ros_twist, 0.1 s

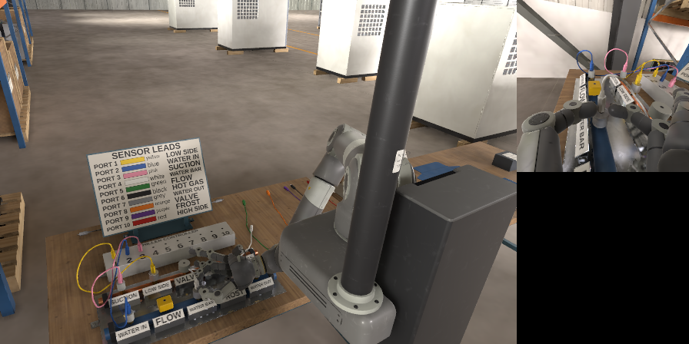R 430 250 90, 26 95 -19, 97 -25 5, 16, tips 0 -21 158, 30 118 163, 0 19 159, -30 121 160. Base. Camera -364 541 898, 76 -47 -45, -51 -86 3

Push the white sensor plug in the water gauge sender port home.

twist: {linear: {x: 0.000, y: 0.000, z: 0.000}, angular: {x: 0.00, y: 0.00, z: 0.00}}
gripper: {position: 0.019}
thumb: {thumb_x: 0.000, thumb_y: 0.000, thumb_z: 0.000}
index: {index_x: 0.000, index_y: 0.000, index_z: 0.000}
middle: {middle_x: 0.000, middle_y: 0.000, middle_z: 0.000}
ring: {ring_x: 0.000, ring_y: -0.009, ring_z: 0.008}
cmd_vel: {linear: {x: 0.000, y: 0.000}, angular: {z: 0.00}}
